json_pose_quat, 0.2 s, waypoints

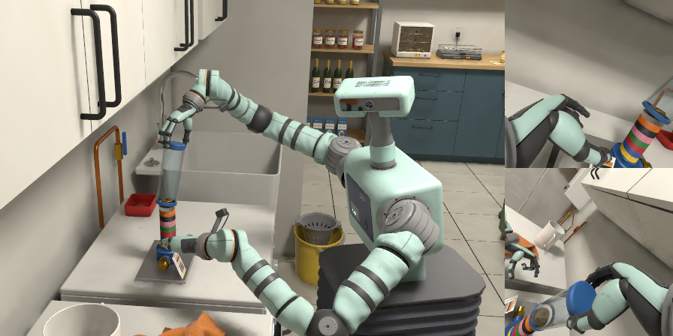R 607 -147 354, 20 15 -97, 75 62 25, 52, tips 13 5 104, 20 69 105, 5 69 105. L 614 20 149, 14 -90 -40, -99 -15 0, 41, tips 13 -3 104, 12 -76 105, 5 -37 62. Base. Camera 642 1286 832, -16 -92 -36, -99 16 2
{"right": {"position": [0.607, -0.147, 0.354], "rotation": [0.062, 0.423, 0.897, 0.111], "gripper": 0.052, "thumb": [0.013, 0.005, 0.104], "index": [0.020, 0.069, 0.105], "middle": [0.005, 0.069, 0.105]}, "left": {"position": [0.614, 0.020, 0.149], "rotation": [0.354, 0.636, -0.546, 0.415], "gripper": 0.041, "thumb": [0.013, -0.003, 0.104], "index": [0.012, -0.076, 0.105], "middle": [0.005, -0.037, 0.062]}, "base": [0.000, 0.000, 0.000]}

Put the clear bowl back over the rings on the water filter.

{"right": {"position": [0.616, -0.139, 0.338], "rotation": [0.047, 0.425, 0.900, 0.082], "gripper": 0.037, "thumb": [0.014, 0.023, 0.104], "index": [0.019, 0.059, 0.104], "middle": [0.005, 0.060, 0.104]}, "left": {"position": [0.614, 0.021, 0.149], "rotation": [0.353, 0.638, -0.541, 0.419], "gripper": 0.040, "thumb": [0.012, -0.002, 0.104], "index": [0.013, -0.075, 0.105], "middle": [0.005, -0.037, 0.061]}}
